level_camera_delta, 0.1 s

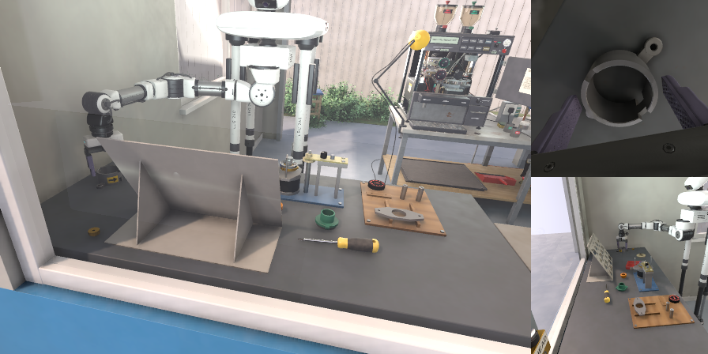R -513 472 1014, 0 100 0, 76 0 66, 89. Base. Camera 517, 2 43 90, 100 -4 0

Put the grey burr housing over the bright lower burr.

R500508500
